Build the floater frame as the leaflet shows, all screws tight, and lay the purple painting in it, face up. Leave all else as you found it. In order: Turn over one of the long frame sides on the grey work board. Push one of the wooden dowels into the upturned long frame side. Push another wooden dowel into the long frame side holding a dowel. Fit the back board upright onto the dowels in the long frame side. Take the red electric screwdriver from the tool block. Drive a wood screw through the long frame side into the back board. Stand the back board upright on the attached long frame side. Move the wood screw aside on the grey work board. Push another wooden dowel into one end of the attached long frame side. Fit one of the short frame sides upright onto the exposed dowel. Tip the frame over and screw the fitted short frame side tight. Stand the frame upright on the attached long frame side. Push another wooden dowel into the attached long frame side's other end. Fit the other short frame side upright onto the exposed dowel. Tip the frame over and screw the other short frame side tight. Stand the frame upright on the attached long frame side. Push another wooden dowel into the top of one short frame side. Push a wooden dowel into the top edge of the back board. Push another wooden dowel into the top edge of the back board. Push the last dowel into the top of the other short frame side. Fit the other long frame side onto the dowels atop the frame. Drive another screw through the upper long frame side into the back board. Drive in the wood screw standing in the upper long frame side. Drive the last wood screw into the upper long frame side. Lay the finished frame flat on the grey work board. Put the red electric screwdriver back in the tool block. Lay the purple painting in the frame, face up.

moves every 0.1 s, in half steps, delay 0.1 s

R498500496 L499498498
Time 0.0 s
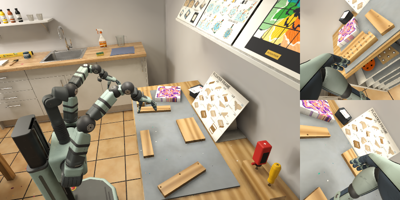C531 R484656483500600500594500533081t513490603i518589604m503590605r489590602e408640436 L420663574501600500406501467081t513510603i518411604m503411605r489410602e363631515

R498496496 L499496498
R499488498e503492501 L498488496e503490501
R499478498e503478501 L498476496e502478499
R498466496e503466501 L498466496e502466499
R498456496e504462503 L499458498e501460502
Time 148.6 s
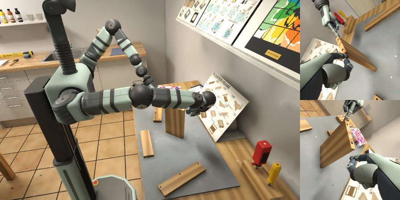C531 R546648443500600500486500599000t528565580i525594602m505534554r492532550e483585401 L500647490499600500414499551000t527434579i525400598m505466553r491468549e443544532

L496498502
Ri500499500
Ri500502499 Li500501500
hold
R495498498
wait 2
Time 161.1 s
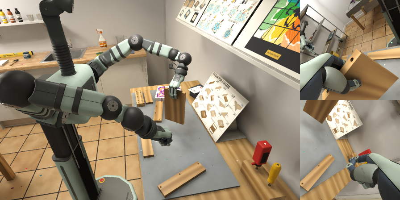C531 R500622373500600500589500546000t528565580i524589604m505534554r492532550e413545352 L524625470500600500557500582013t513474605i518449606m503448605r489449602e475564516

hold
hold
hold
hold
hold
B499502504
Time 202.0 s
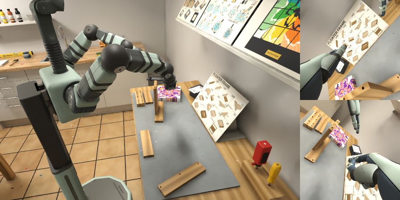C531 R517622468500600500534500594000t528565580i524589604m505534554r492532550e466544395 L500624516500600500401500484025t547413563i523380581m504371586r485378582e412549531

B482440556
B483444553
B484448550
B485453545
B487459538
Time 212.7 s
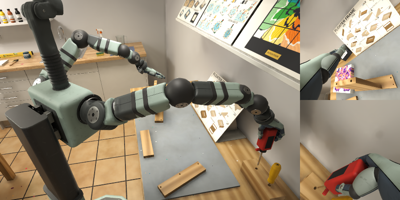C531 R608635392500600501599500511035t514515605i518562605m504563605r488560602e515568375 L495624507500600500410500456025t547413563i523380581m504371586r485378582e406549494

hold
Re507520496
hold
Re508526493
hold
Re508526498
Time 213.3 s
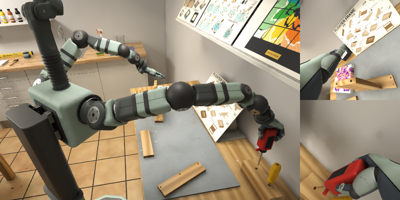C531 R608634392500600501599500511035t514515605i518562605m504563605r488560602e515571374 L495624507500600500410500456025t547413563i523380581m504371586r485378582e406549494

R494496501
Re507524501
hold
R487490505500494500500e503514496
R477480517500484500500e498506488
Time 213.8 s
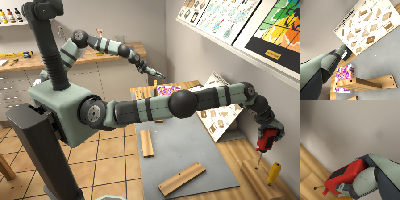C531 R608635392500600500599500511035t514515605i518562605m504563605r488560602e516576372 L495624507500600500410500456025t547413563i523380581m504371586r485378582e406549494

R465472528500474500500e494498480
R456464537500466500500e489486479
R449460541501462502500e491488482
R449458544501460502500e490486485
R450460543501462502500i499466485r503491498
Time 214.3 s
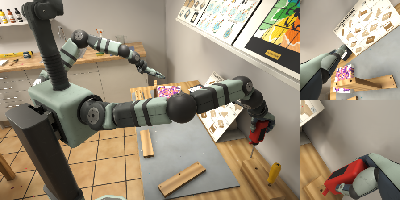C531 R600628399499600500594500535035t514515605i518562605m504563605r488560602e514575365 L495624507500600500410500456025t547413563i523380581m504371586r485378582e406549494

R451460544501462502500
R451460544500460500500
R452462542500460500500
R449460541501462502500
R450458543501462502500
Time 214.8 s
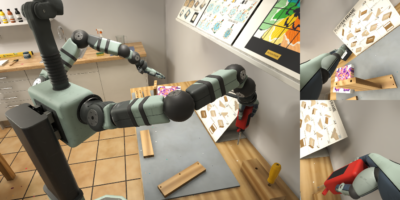C531 R589619411499600500576501565035t514515605i518562605m504562605r490561602e512571363 L495624507500600500410500456025t547413563i523380581m504371586r485378582e406549494

R450458543501462502500
R450460543500460500500
R451462544500460500500
R451460544501462502500
R452460542501462502500
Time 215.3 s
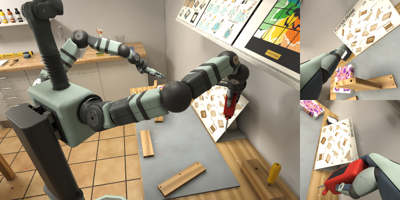C531 R577610422498600499548502588035t514515605i518562605m504562605r490560602e510565366 L495624507500600500410500456025t547413563i523380581m504371586r485378582e406549494

R452460542500462500500
R452460542500462500500
R450460543501460502500
R452462542501462502500
R450460543501462502500
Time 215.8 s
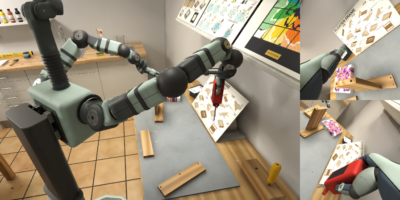C531 R566600434497600499515502599035t514515605i518562605m504562605r490560602e509557375 L495624507500600500410500456025t547413563i523380581m504371586r485378582e406549494

R452460542502462499500t504551470
R450460543502460499500
R452462542500462500500e489482565
R452462542501462502500
R451460544501462502500
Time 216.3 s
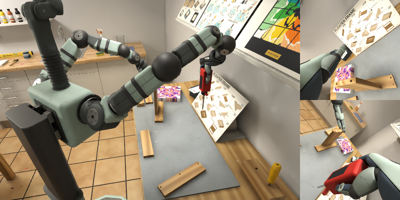C531 R554591445497600498480501598035t514514605i518562605m504562605r490561602e505550387 L495624507500600500410500456025t547413563i523380581m504371586r485378582e406549494

R450462543500462500500
R456466537500466500500
R463470529500472500500
R475480518500482500500
R485490506500492500500
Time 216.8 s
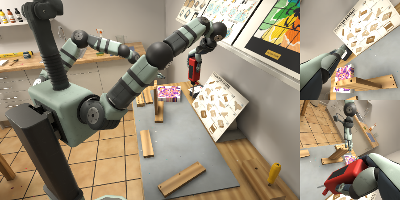C531 R544583456497600497450501586035t514514604i518562605m504562605r490561602e501546400 L495624507500600500410500456025t547413563i523380581m504371586r485378582e406549494

R493496499
hold
hold
hold
hold
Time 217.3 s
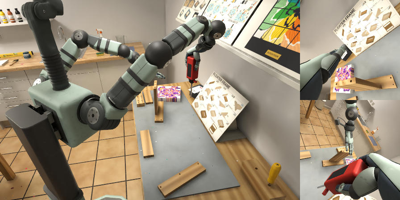C531 R543582457497600497447501585035t514514604i518562605m504562605r490561602e501546401 L495624507500600500410500456025t547413563i523380581m504371586r485378582e406549493

R493498499
hold
hold
hold
B501502500
R495496498 B505511500
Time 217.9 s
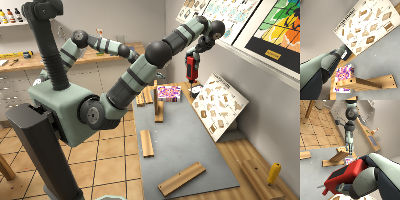C531 R543582457497600497447501585035t514514604i518562605m504562605r490561602e501546401 L495624507500600500410500456025t547413563i523380581m504371586r485378582e406549494

B511525500
B516538499
B520548499
B523554500
B525557500
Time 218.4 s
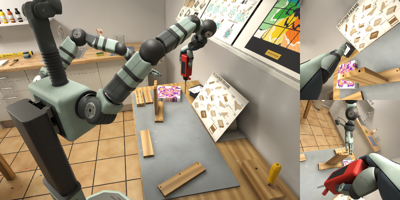C531 R536582470497600497447501585035t514514604i518562605m504562605r490561602e493546415 L488624520500600500410500456025t547413563i523380581m504371586r485378582e398549508

B525558499
B523554498
B520547499
B517537499
B511525500
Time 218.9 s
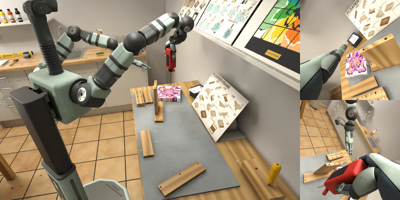C531 R520582498497600497447501585035t514514604i518562605m504562605r490561602e478546441 L473624548500600499410500457025t547413563i523380581m504371586r485378582e384549534

B505512500
hold
hold
hold
hold
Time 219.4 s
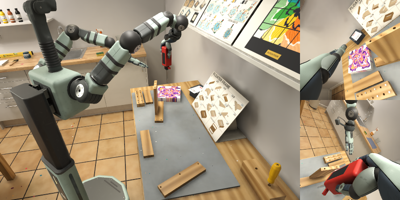C531 R517582503497600497447501585035t514514604i518562605m504562605r490561602e475546447 L470624554500600500410500457025t547413563i523380581m504371586r485378582e381549541

hold
hold
Rt503551471
hold
hold
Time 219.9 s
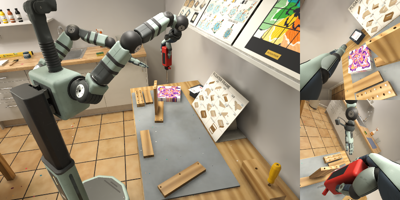C531 R517582505497600497447501585035t513514604i518562605m504562605r489561602e475546448 L470624555500600499410500456025t547413563i523380581m504371586r485378582e381549541

hold
R475506520 L471498518
R451516544500498500500 L445500541
R431524562 L420498559
R424526570499498498500t508552471i499468486 L412498564
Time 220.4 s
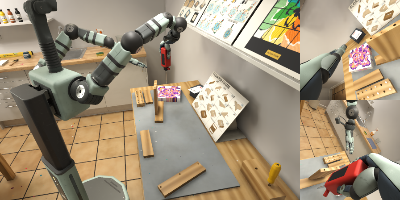C531 R514584507497600497447501585035t510514604i518561605m504562605r489562603e475546447 L466624557500600500410500456025t547413563i523380581m504371586r485378582e377548544

R421530572500498500500 L408498565
R423532571500496500500 L412498561
R426534569 L426498552
R424532570502498499500 L444498539
R424532573 L467500523
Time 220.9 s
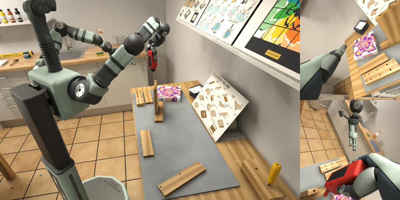C531 R495593527497600496445502583035t510514604i519561605m505563605r490562603e478550449 L444624574500600500410500457025t547413563i523380581m504371586r485378582e358545553

R424532573501498502500t509552470i498468485e504526554
R424534573501496502500
R426536569
R429548566502496499500
R437564557
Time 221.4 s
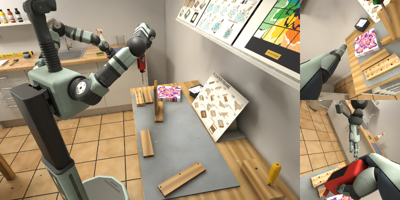C531 R476602546497600497443501582035t511514604i517561605m504562605r490562603e478555461 L440624577500600500410500457025t547413563i523380581m504371586r485378582e354545554

R454582541500496500500
R470594525t509552470
R487604509500498500500
R497604499502498499500e520560516
R500588496502498499500
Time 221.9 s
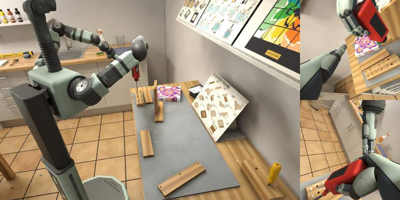C531 R465625557497600496441501580035t514514604i517561605m504562605r490560602e480565471 L440624577500600500410500456025t547413563i523380581m504371586r485378582e354545554

R498564496
R498532496
hold
hold
hold
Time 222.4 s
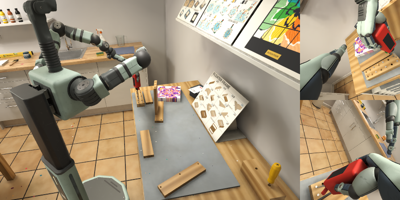C531 R465640557497600497440501580035t516514604i517561605m504561605r490559602e483574472 L440624577500600500410500457025t547413563i523380581m504371586r485378582e354545554

hold
hold
R499496498t503552470m500483493
R501496497 L498498496
hold
hold
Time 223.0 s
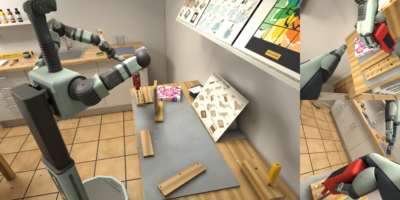C531 R466640557498600497440501580035t516514604i517561605m504561605r490559602e483574472 L440624577500600500410500456025t547413563i523380581m504371586r485378582e354545554

R498496496 L499498498
Rt502552470
R497500499
R496504500500498500500
R492510502
R491514505
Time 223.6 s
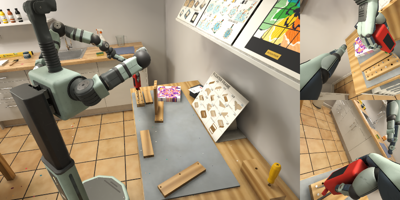C531 R466641557497600497439501579035t515514604i517561605m504561605r490559602e483574472 L440624577500600500410500457025t547413563i523380581m504371586r485378582e354545554

R491514505499500498500
R493512504
R494508501
R497506499
R498502496t503552470
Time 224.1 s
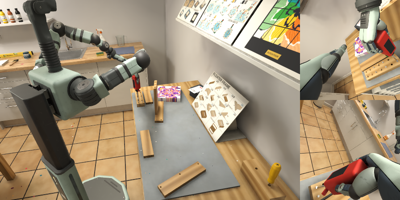C531 R464645558498600496439502579035t514514604i517561605m504561605r490559602e482576474 L440624577500600500410500457025t547413563i523380581m504371586r485378582e354545554

hold
hold
hold
R499498498
R499502498
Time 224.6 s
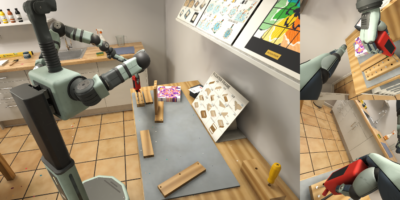C531 R464645558498600496439502579035t513514604i517561605m504562605r490560602e482576474 L440624577500600500410500457025t547413563i523380581m504371586r485378582e354545554

R496506497
R496508497
R498510496
hold
hold
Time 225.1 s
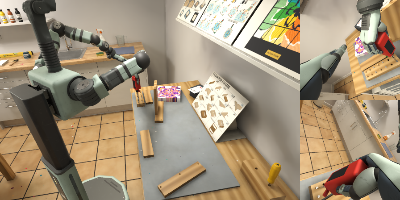C531 R464646558498600497439501579035t511513604i517561605m504562605r490561602e482577475 L440624577500600500410500456025t547413563i523380581m504371586r485378582e354545554

hold
hold
hold
hold
hold
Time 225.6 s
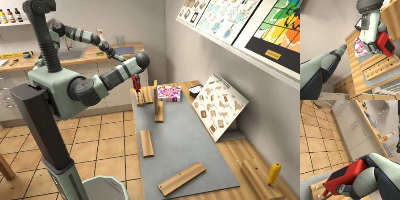C531 R464646558498600497439502579035t511513604i517560605m504562605r490561602e482577475 L440624577500600500410500457025t547413563i523380581m504371586r485378582e355545554

hold
hold
hold
R498508496
hold
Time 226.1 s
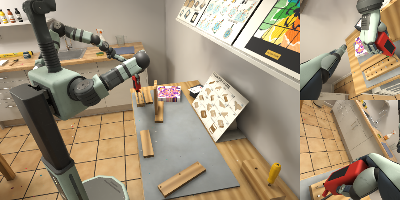C531 R464646558498600496439502579035t511513604i517560605m504562605r490561602e482577475 L440624577500600500410500457025t547413563i523380581m504371586r485378582e355545554

hold
R499504498
R499498498
R499482498t508553471i500469486
R498466496
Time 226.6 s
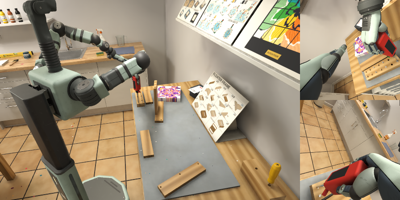C531 R465646558498600496439502579035t511513604i517560605m504562605r490561603e482577475 L441624578500600500410500456025t547413563i523380581m504371586r485378582e355546554

R495456496
R495452496
R497456499
R499466498
R499482498 L499500498
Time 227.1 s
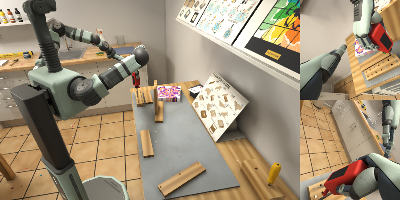C531 R464636558498600496439502579035t512513604i517561605m504562605r490561602e481572474 L440624577500600500410500456025t547413563i523380581m504371586r485378582e354545554

hold
hold
hold
R494514494506500499500
R493530492511500499500
R496526493508502498500
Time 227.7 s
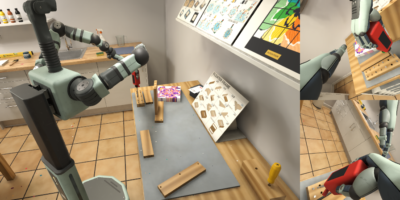C531 R464636558498600498439501579035t512513604i517561605m504562605r490561602e482571473 L440624577500600500410500457025t547413563i523380581m504371586r485378582e354545554

hold
hold
hold
hold
hold
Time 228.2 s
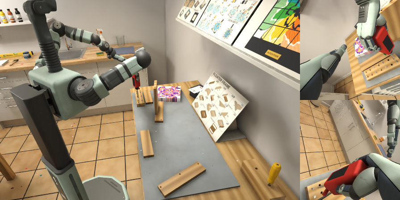C531 R464640558499600501440498580035t512513604i517561605m504561605r490560602e483573471 L441624577500600500410500457025t547413563i523380581m504371586r485378582e354545554

R499502498498498501500
R499508498
R497514499496500500500
R497516499496500500500t508553470
R497514499496500500500
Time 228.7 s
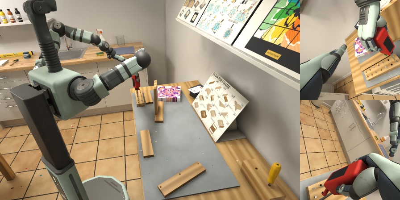C531 R464642558499600500439499579035t512513604i517561605m504561605r490560602e483574472 L441624577500600500410500457025t547413563i523380581m504371586r485378582e354545554

R497510499
R497504499
R498502496
hold
hold
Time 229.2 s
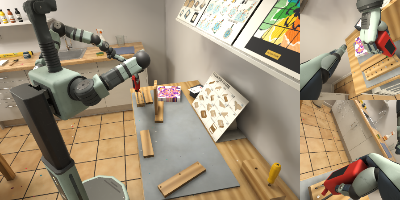C531 R464645558498600498439501579035t515513604i517561605m504561605r490559602e483575474 L440624577500600500410500457025t547413563i523380581m504371586r485378582e354545554

hold
R497500499
R497504499
R499506498
R498510496
R498510496
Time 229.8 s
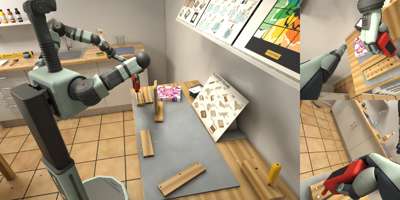C531 R464646558498600498439501579035t515513604i517561605m504561605r490559602e483576474 L440624577500600500410500456025t547413563i523380581m504371586r485378582e354545554

hold
Rt504553470i500468486m500484494
hold
hold
R498508496
